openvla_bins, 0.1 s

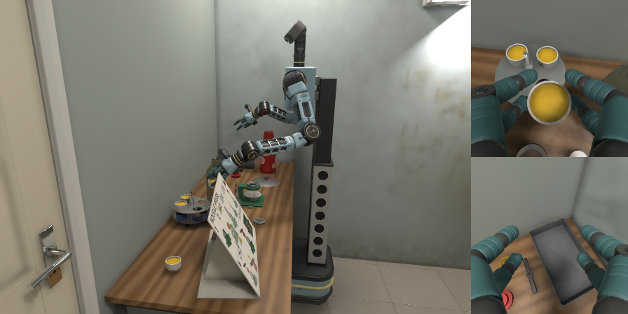R 34 -210 2103, -66 43 61, 58 -23 78, 67, tips 19 -42 131, 19 42 131, -19 42 131, -19 -42 131. L -108 98 1461, -78 58 23, 7 -28 96, 29, tips 19 24 129, 19 -21 129, -19 -32 131, -19 32 131. Base. Camera 684, -1 -96 -28

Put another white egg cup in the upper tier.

128 128 128 128 128 128 154 128 128 128 128 128 128 128 128 128 128 128 128 127 132 129 128 121 126 66 128 128 128 128 128 128 128 128 128 128 128 128 128 128 128
